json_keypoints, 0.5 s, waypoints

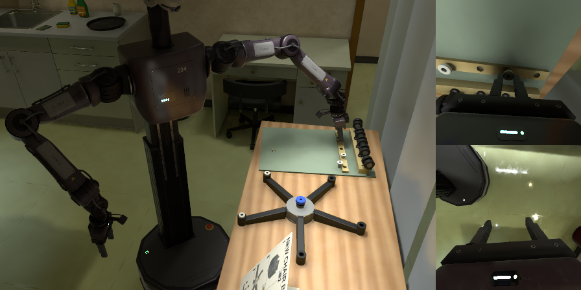R 285 -381 2, 0 0 -100, 86 -50 0, 75. L 208 788 49, 12 19 -97, -84 55 0, 23. Base. Camera 1361 -419 1127, -74 35 -58, 45 89 -4
{"right": {"points": [285.7, -380.3, 122.2, 244.4, -356.8, 2.2, 326.4, -404.7, 2.2]}, "left": {"points": [192.8, 765.7, 165.5, 189.6, 800.0, 48.6, 225.5, 776.7, 48.6]}, "base": [0.0, 0.0, 0.000]}

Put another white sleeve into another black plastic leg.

{"right": {"points": [285.8, -380.5, 122.1, 244.5, -356.9, 2.2, 326.5, -404.8, 2.1]}, "left": {"points": [192.9, 766.6, 275.6, 199.4, 794.8, 158.7, 216.2, 783.9, 158.7]}, "base": [0.1, -0.1, 0.000]}
